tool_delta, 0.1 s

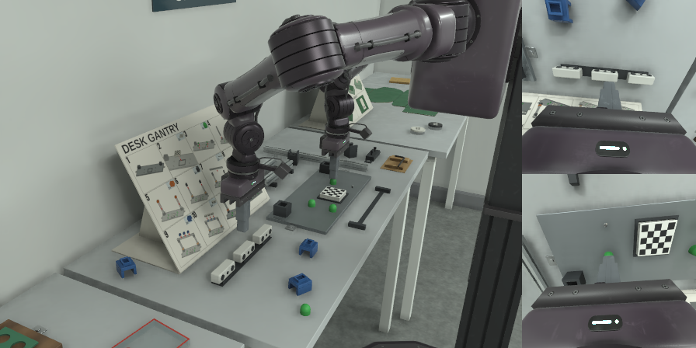R 225 578 1384, 0 100 0, -45 0 -89, 0. L -29 528 969, 0 100 1, -45 1 -89, 0. Base. Camera 1399, 1 39 92, 100 -2 0

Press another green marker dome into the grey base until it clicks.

R499500500500500500500 L499500499500500500501 B500500500
